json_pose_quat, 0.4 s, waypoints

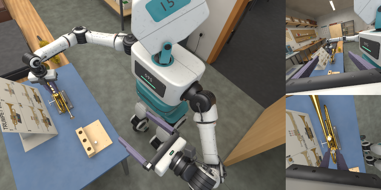R 505 -437 161, 0 0 -100, -87 50 0, 22. L 358 157 450, 10 -99 -13, -99 -9 -6, 128. Base. Camera 508 326 995, -40 -39 -83, -74 67 4
{"right": {"position": [0.505, -0.437, 0.161], "rotation": [0.001, -0.500, 0.866, 0.001], "gripper": 0.022}, "left": {"position": [0.358, 0.157, 0.450], "rotation": [0.426, 0.541, -0.523, 0.502], "gripper": 0.128}, "base": [0.000, 0.000, 0.000]}

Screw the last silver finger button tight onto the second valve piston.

{"right": {"position": [0.505, -0.432, 0.176], "rotation": [0.001, -0.506, 0.863, 0.001], "gripper": 0.027}}
